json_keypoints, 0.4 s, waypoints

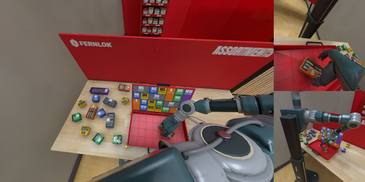R 176 -266 76, 5 -4 -100, -34 94 -6, 74, tips 15 2 124, 24 91 126, 6 91 126, -10 40 64, -22 40 57. Base. Head -20 55. Camera 118 -30 712, 54 -19 -82, -34 -94 0
{"arm": {"points": [169.9, -260.9, 196.1, 192.7, -309.9, 79.0, 160.2, -221.6, 73.7], "thumb": [15.0, 2.0, 124.3], "index": [23.7, 91.1, 125.7], "middle": [6.3, 91.2, 125.6], "ring": [-9.9, 40.4, 63.6], "little": [-22.1, 40.1, 56.8]}, "base": [0.0, 0.0, 0.000], "head": [-0.348, 0.961]}

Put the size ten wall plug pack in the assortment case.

{"arm": {"points": [177.9, -265.8, 191.2, 194.4, -310.5, 71.4, 162.1, -221.9, 71.0], "thumb": [15.2, 2.2, 124.3], "index": [23.6, 91.3, 125.7], "middle": [6.2, 91.4, 125.6], "ring": [-9.9, 40.5, 66.0], "little": [-21.0, 39.9, 58.8]}, "base": [-0.1, 0.0, 0.000]}
